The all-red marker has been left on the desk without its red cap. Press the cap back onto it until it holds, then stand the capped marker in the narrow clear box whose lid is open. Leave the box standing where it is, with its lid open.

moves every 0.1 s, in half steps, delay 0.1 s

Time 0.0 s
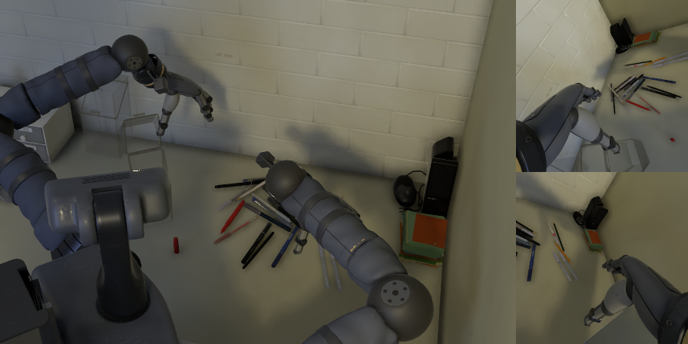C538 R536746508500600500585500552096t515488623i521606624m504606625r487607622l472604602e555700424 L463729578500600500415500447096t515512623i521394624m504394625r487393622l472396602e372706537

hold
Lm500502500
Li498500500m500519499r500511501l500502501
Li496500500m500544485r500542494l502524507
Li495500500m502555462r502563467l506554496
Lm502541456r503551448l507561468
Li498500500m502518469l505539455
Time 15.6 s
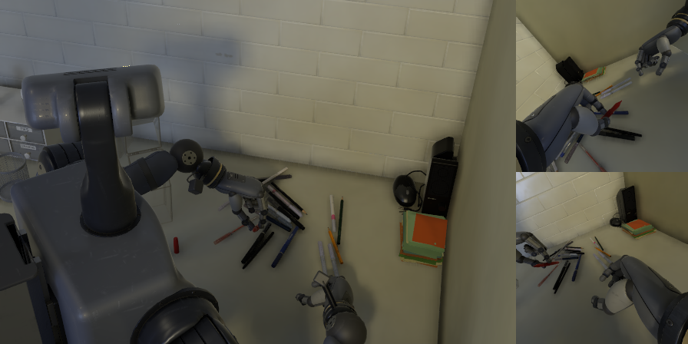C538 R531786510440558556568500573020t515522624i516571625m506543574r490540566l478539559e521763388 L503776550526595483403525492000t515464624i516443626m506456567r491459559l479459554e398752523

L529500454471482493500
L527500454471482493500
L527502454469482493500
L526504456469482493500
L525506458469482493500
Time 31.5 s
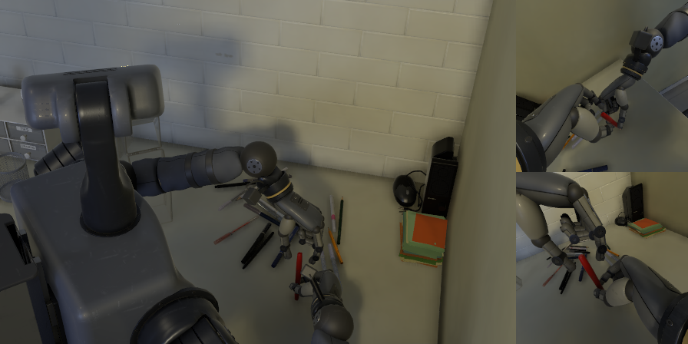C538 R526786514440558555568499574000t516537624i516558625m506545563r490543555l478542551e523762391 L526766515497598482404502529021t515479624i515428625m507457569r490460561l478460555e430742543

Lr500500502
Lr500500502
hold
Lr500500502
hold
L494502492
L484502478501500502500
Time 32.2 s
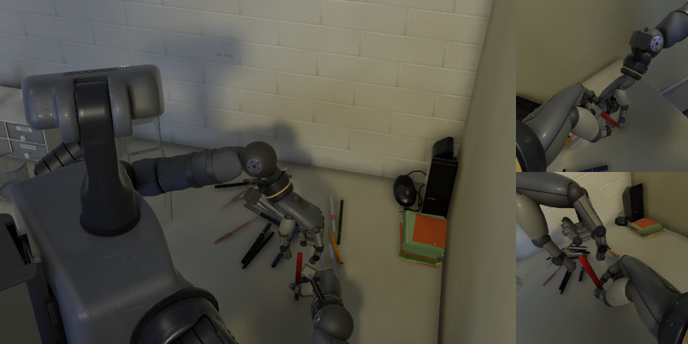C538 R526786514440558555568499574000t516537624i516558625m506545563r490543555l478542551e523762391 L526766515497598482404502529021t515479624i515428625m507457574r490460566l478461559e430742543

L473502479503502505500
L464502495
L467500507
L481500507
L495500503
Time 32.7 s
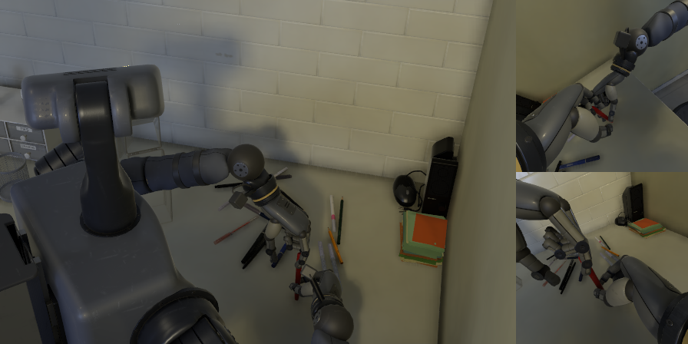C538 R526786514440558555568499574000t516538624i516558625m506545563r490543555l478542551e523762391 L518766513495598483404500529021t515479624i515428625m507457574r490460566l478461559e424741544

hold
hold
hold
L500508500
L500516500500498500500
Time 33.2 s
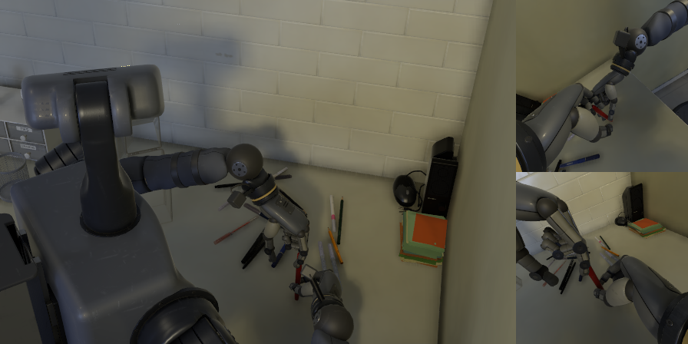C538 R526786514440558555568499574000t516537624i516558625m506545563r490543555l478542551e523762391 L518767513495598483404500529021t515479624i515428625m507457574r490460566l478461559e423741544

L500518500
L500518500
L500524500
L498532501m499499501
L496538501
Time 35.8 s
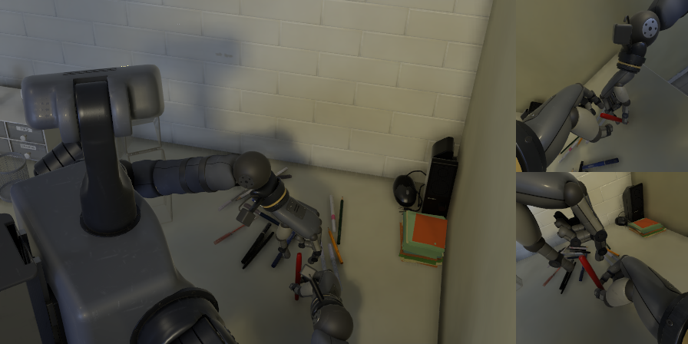C538 R526786514440558555568500574000t515538624i516558625m506545563r490543555l478542551e523762391 L525766515502600506404500529021t515479624i515428625m507457574r490460566l478461559e430742544

hold
hold
L498500499502500499500t500495500i500504500
L498500499503502497500
L500500500502502499500t500495500i500504500
L500500500t500495500i500504500
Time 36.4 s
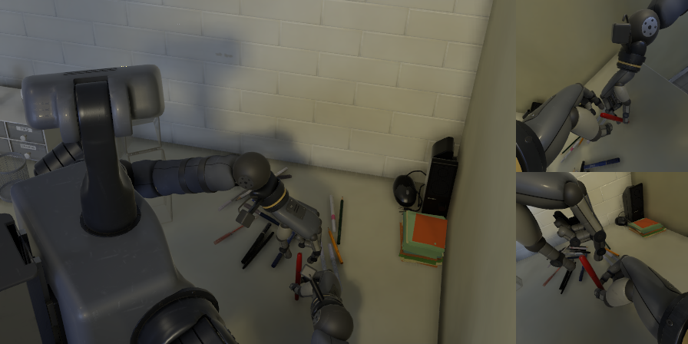C538 R526786514440558555568500574000t515538624i516558625m506545563r490543555l478542551e523762391 L525766515503600507404500529017t515475624i515430625m506457574r490460566l478461559e430742544

Lt500496500i500504500
Lt500496500i500504500
Lt500496500i500504500
Lt500496500i500504500
Lt500496500i500505500
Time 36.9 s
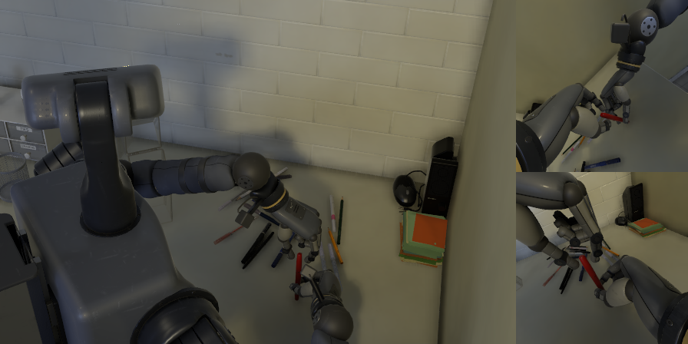C538 R526786514440558555568500574000t515538624i516558625m506545563r490543555l478542551e523762391 L525766515503600508404500529008t515469625i516435625m506457574r490460566l478461559e430742544

Lt500495500i500505500
Lt499495500i500505500
Lt499497500i500505500
Lt500497499i500504499r500500499
Lt501492497i501508497m500500497r500499498l501500498
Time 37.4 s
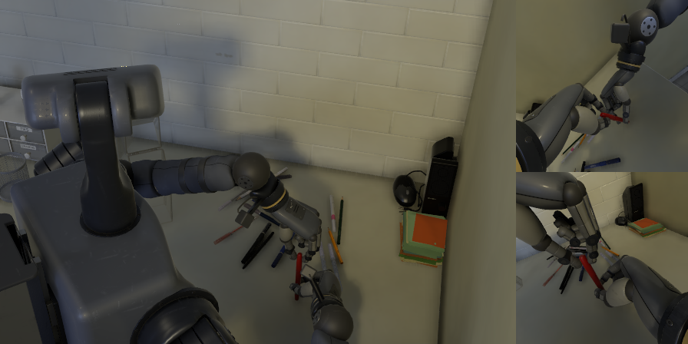C538 R526786514440558555568500574000t515538624i516558625m506545563r490543555l478542551e523762391 L525766515503600508404500529001t515464625i516440626m506457574r490460566l478461559e430742544

L500498500t502488495i502511495r500500497
L500496500m500500497r500500497l501499497
Lt501487496i502511496m500500497r500500497
Lm500500497r500500497l501500498
Lm500500497r500500497l500500498
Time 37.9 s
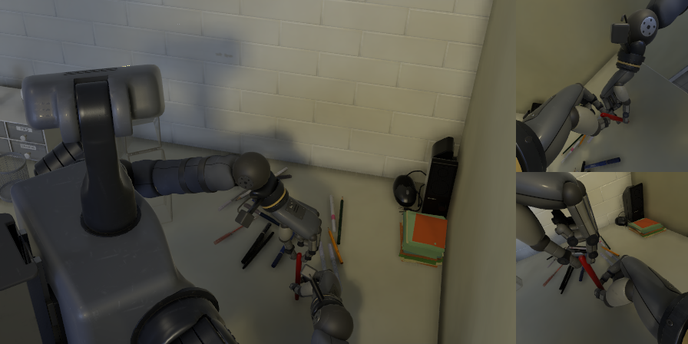C538 R526786514440558555568500574000t515538624i516558625m506545563r490543555l478542551e523762391 L525766515502600508404500529000t516464624i516442625m506456571r490460563l479460556e430742544

hold
Rt501510497 Lt501488496i502512496m500500497r500500497l500500498
hold
Rt501508498i501492498 Lm500500497r500499498l500499498
Rt500503499i500497499
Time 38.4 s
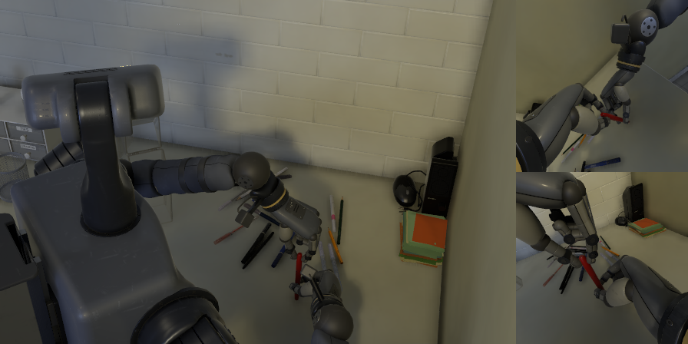C538 R526786514440558555568500574000t515538624i516558625m506545563r490543555l478542551e523762391 L525765515503600508404500529000t516463624i516441625m506456567r491460559l479460553e430742544

Rt499500500i500501500 Lm500500497r499499499
Rt500498500i500502500
Rt500497500i500504500 Lm500499498r499499499l500499499
Rt500495500i500505500
Rt499488500i499510500m500499505r500499504l501498503 L500500500
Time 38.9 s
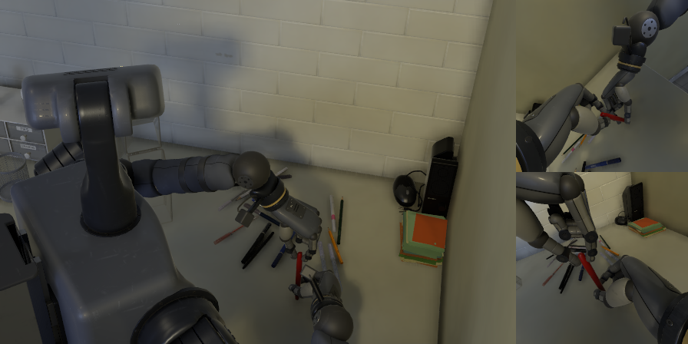C538 R526787514440558555568500574003t515535624i516561625m506545563r490543555l478542551e523762391 L525765515503600508404500529000t515463624i516441625m506456563r490459557l478459552e430742544

Ri499508500m500499504l501497504 Lr500499499
Rt500492500m500499508r500498507l500499504
Rm500500506r500499503l500499502
Rm500500506r500500502l500500502
Rm500500502r500500502
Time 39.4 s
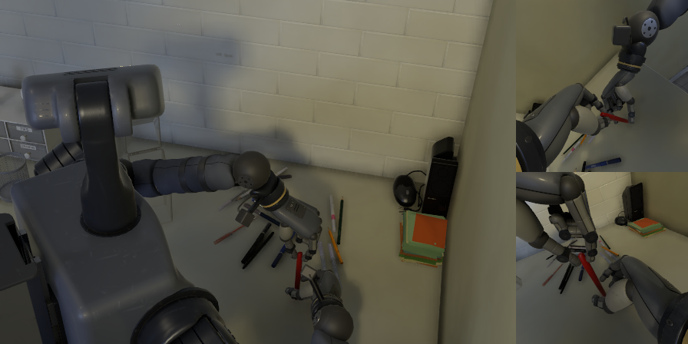C538 R526787514440558555568500574018t515524624i515570625m506543570r490541562l478540555e523762391 L525765515503600508404500529000t515463624i516441625m506455563r490458556l478458551e430742544

R502500499m500500502r500500503l500500502
R512500489
R523498478r500500502l500500502 L498496499
R533490468m500500501 L495478503500498500500
R538480464l501500501 L487456509500496500500
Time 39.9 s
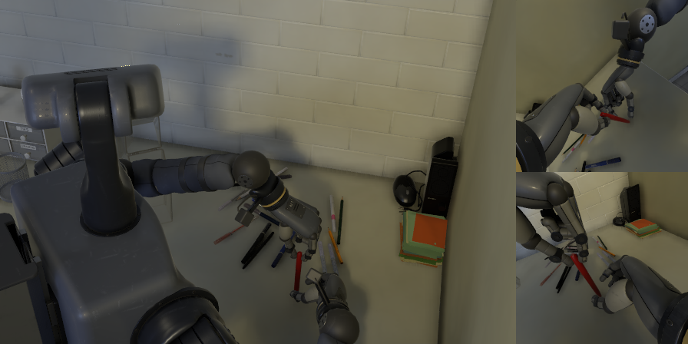C538 R529786511440558555568500574018t515524624i515570625m506543574r490541565l478540558e525761388 L525764515502600508404500529000t515463624i516441625m506455563r490458556l478458551e430742544

R535476469l501499501 L468438522502488501500
R525480478l501500501 L450430535504482501500e470470522
R512488489l500500501 L437434543504482501500
L431444548504482501500
L428450551504482501500
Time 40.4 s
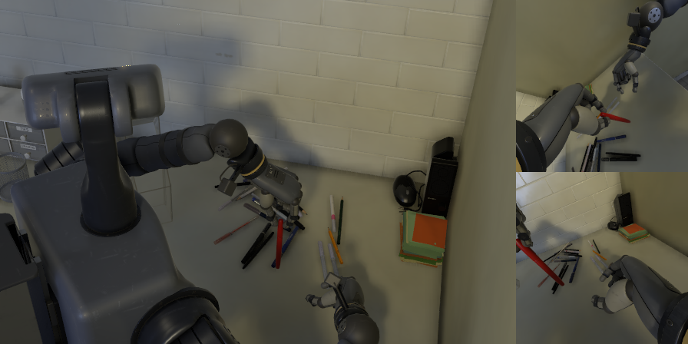C538 R536782505440558555568499574018t515524624i515570625m506543574r490541566l479539559e530758382 L515749522502599510402500518000t515463624i516441625m506455563r490458556l478458551e424734549

L425456553502484501500
L423462554502486501500
L423464554501486502500e399418501
L431470548501488502500e414442486
L439476542502490501500e435488472
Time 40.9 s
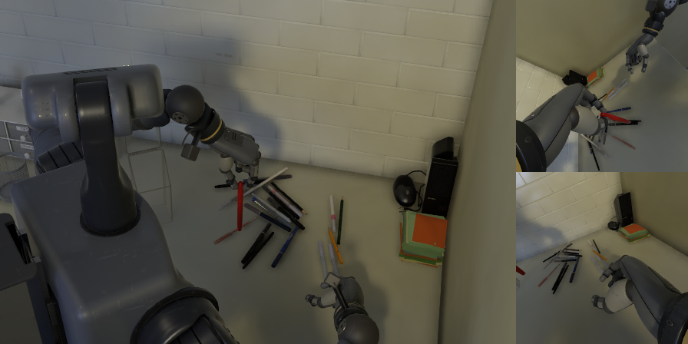C538 R536782505440558555568500574018t515524624i515570625m506543574r490541566l478539560e531758382 L494737537499599513400499503000t515463624i516441625m506455563r490458556l478458551e398715553

L439478544504490501500e453534461
L430478552504488501500
L420478557504486501500t502488496r500499500
L415482558501484502500
L415486558501484502500
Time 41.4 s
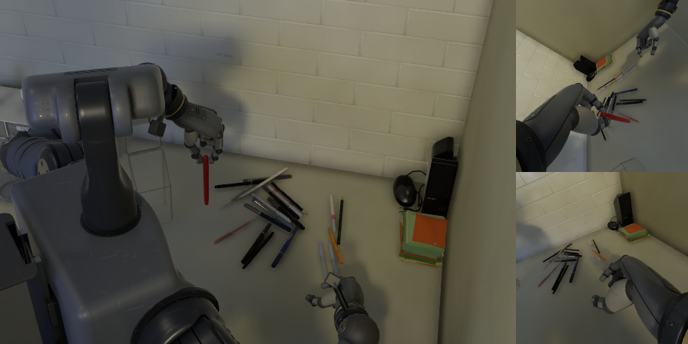C538 R536782505440558555568500574018t515524624i515570625m506543574r490541566l478539560e531758382 L473730552498599515400499491000t516463624i516441625m506455563r490457556l478458551e385724542

L417492560503484503500
L417496560503484503500
L415500560503484503500
L421504553504484501500
L439508544504486501500
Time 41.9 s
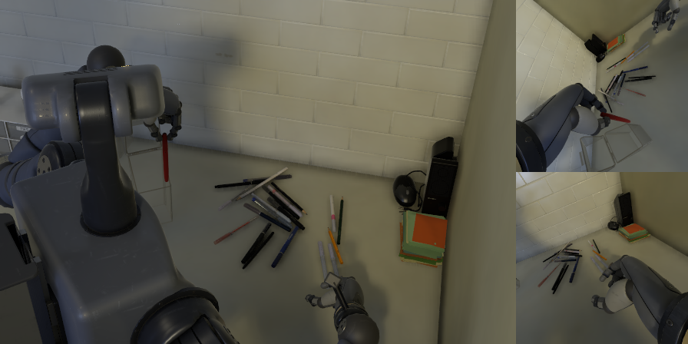C538 R536782505440558555568500574018t515524624i515570625m506543574r490541566l478539560e531758382 L451728568494598517403499477000t516463624i516441625m506455563r490457556l478458551e381734530

L460510530501490502500
L481506515
L494502505
hold
hold
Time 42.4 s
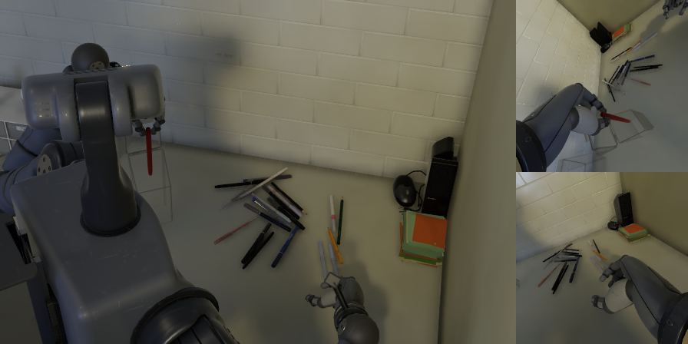C538 R536782505440558555568500574018t515524624i515570625m506543574r490541566l478539560e531758382 L443730573493598517404498471000t516463624i516441625m506455563r490457556l478458551e379737526

hold
L500516500504500499500
L499536502506500500500
L499554502506500500500
L499564502506500500500
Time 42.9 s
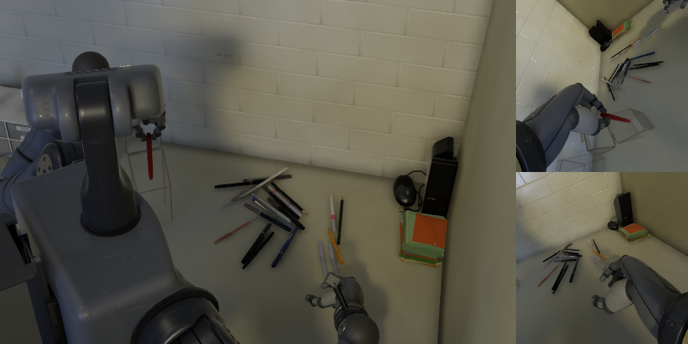C538 R536782505440558555568500574018t515524624i515570625m506543574r490541566l478539560e531758382 L443735574493598520404499471000t516463624i516441625m506455563r490457556l478458551e379739523

L499570502
L499572502
L499570502
L499566502501500498500
L499556502
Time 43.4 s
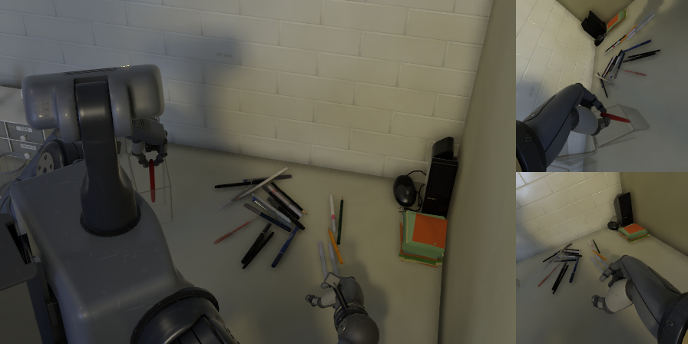C538 R536782505440558555568500574018t515524624i515570625m506543574r490541566l478539560e531758382 L443754574493597522404500471000t516463624i516441625m506455563r490457556l478458551e379747510

L499544502
L500530500
L498520499
L498516499
L500512500
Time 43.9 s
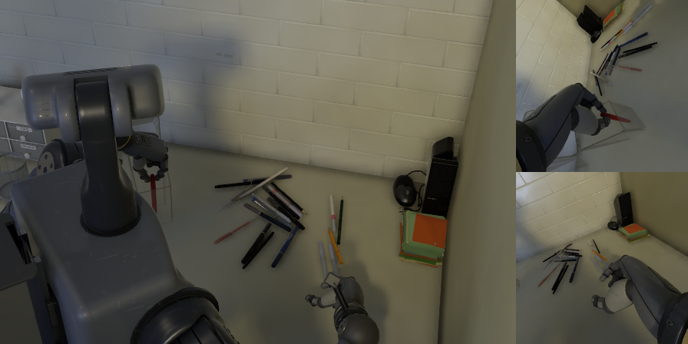C538 R536782505440558555568500574018t515524624i515570625m506543574r490541566l478539560e531758382 L443764575494597522404500471000t516463624i516441625m506455563r490457556l478458551e379750503

L500506500
L500504500
hold
R500500500
L500500500500500500500
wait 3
L500500500
hold
hold
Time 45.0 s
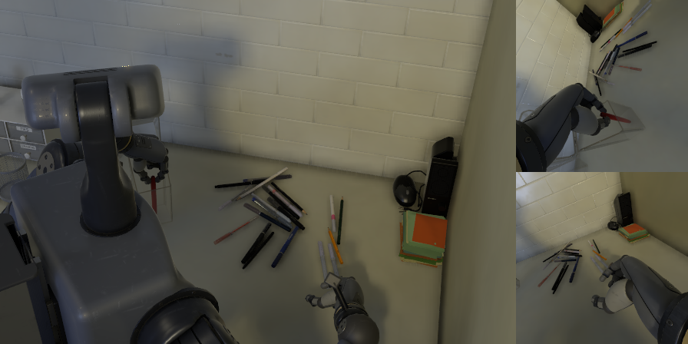C538 R536782505440558555568500574018t515524624i515570625m506543574r490541566l478539560e531758382 L443765575494597523404501471000t516463624i516441625m506455563r490457556l478458551e379751503

hold
Lt502489497i501511497
Lt501495499i500505499
Lt500501500i501500500
Lt500502500i500499500
Lt500503500i500497500
Lt500503500i499496500
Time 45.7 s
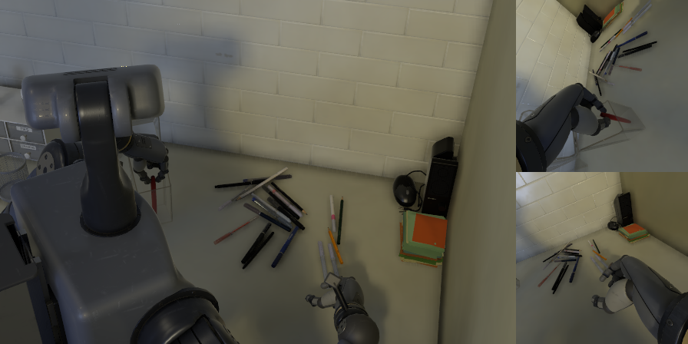C538 R536782505440558555568500574018t515524624i515570625m506543574r490541566l478539560e531758382 L443765575494597523404501471002t516465625i516440626m506455563r490457556l478458551e379751503

Lt500507500i500494500m500501503r500501502l500501502
Lm500501504r500503504l501502503
Li499498500m500503506r500502506l501502505
Lm500500507r500501505l500500504
Lm500499505r500500504l500500502
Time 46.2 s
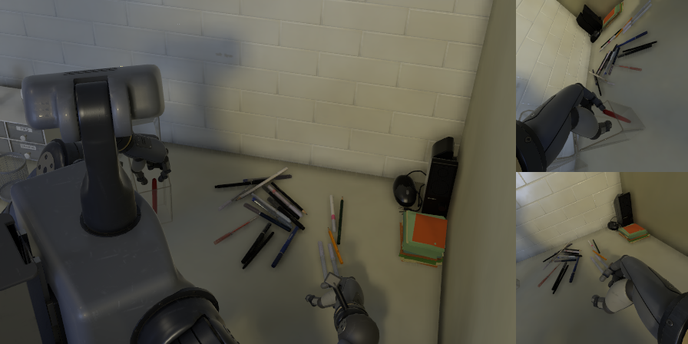C538 R536782505440558555568500574018t515524624i515570625m506543574r490541566l478539560e531758382 L443765575494597523404501471012t516472625i516434626m506457567r490460560l479460554e379751503

Lm500499504r500501503l500500502
Lt499500500r500500502
L500490500m500500502r500500502l500500502
L498478499m500500502
L498460499
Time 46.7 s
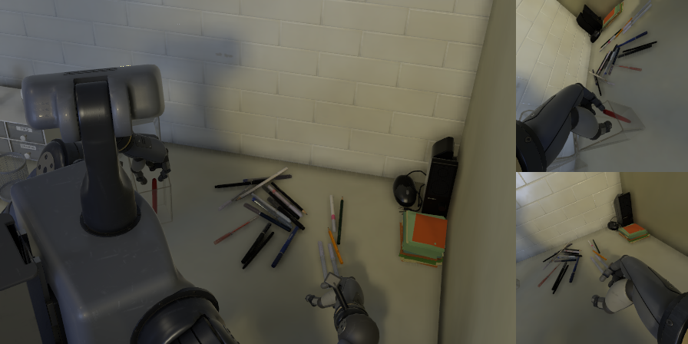C538 R536782505440558555568500574018t515524624i515570625m506543574r490541566l478539560e531758382 L443764575494597523404501471012t515472625i515434626m506457573r490460565l478460558e379751503

L498444499
L493438496l501501501
L486438492
L481438488
L479438485498500501500
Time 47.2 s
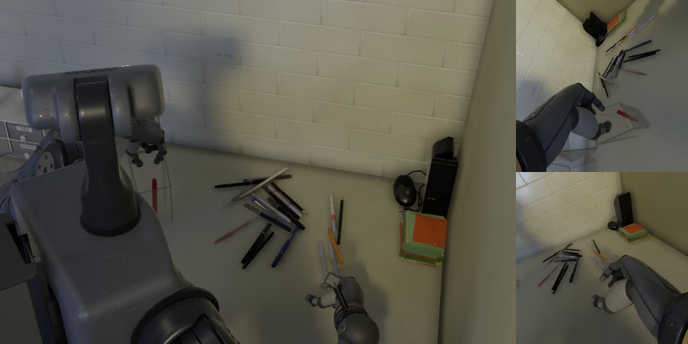C538 R536782505440558555568500574018t515524624i515570625m506543574r490541566l478539560e531758382 L441750574494597523404501471012t515472625i515434626m506457574r490460566l479461560e378746509

L479440485
L479440487
L481448488500500500500
L486460492e479472513
L491474495e475470505
